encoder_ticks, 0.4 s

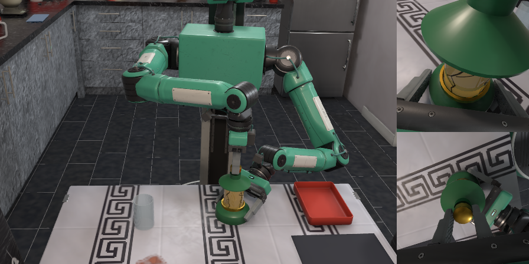R joints 92 -1 -81 63 -93 98 -27, 656 93 168, 0 0 -100, -100 -1 0, 31. L joints 28 31 -38 110 -147 51 11, 655 94 21, 70 -52 -49, -59 -81 1, 101. Torso joints 508. Base. Camera 1687 105 779, -89 -10 -44, -13 99 2
3091,2041,1123,2765,991,3168,1739,31,2371,2395,1618,3297,377,2625,2177,101,508,0,0,2048

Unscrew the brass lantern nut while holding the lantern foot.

3096,2042,1114,2766,1002,3162,1180,0,2371,2395,1617,3297,377,2625,2176,91,508,0,0,2048
